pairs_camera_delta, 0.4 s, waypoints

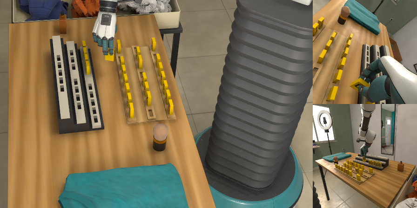R -168 -194 1866, -6 70 71, -11 70 -71, 6, tips 15 36 124, 24 57 126, 6 57 126, -10 43 56, -22 42 51. Base. Camera 1322, 6 -70 -71

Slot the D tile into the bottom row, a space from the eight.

position x=-26 y=+29 z=-24 rotation rx=-2.0 ry=+19.5 rz=+20.7 grip=-6 thumb thumb_x=+2 thumb_y=+12 thumb_z=-4 index index_x=-1 index_y=-6 index_z=-2 middle middle_x=+0 middle_y=-7 middle_z=-3 ring ring_x=+0 ring_y=+0 ring_z=+0 little little_x=+1 little_y=-1 little_z=+1 | base forward=+0 left=+0 turn_left=+0.0
